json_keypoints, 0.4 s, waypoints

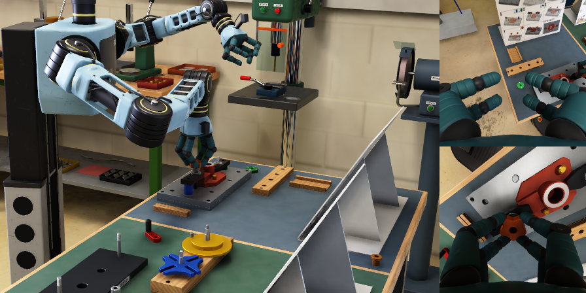R 373 -83 103, 0 0 -100, 78 63 0, 18, tips 19 -16 129, 19 18 130, -19 11 129, -19 -10 128. L 510 237 331, 56 -49 -67, -65 -76 0, 29, tips 19 23 109, 19 -23 109, -19 -23 109, -19 22 109. Base. Camera 511 -1755 655, -4 96 -29, 100 5 3
{"right": {"points": [372.7, -82.7, 223.2, 358.3, -94.6, 103.2, 387.7, -70.8, 103.3], "thumb": [18.5, -16.4, 129.2], "index": [18.6, 17.7, 129.9], "middle": [-18.6, 11.4, 128.9], "ring": [-18.6, -10.2, 128.0]}, "left": {"points": [442.6, 295.3, 411.8, 493.9, 218.3, 331.5, 526.1, 255.5, 331.5], "thumb": [18.5, 22.7, 108.9], "index": [18.6, -22.7, 109.2], "middle": [-18.6, -22.9, 108.7], "ring": [-18.6, 22.4, 109.0]}, "base": [0.0, 0.0, 0.000]}

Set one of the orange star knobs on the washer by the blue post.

{"right": {"points": [372.1, -82.2, 222.5, 361.2, -78.3, 102.5, 383.1, -86.9, 102.5], "thumb": [17.9, 10.4, 114.4], "index": [18.6, -23.9, 100.1], "middle": [-17.6, -18.0, 111.0], "ring": [-17.6, 19.1, 108.1]}, "left": {"points": [442.9, 296.1, 412.0, 493.8, 219.1, 331.4, 526.1, 256.0, 331.5], "thumb": [18.5, 22.1, 108.8], "index": [18.6, -22.9, 109.3], "middle": [-18.6, -23.3, 109.6], "ring": [-18.6, 23.1, 109.8]}}
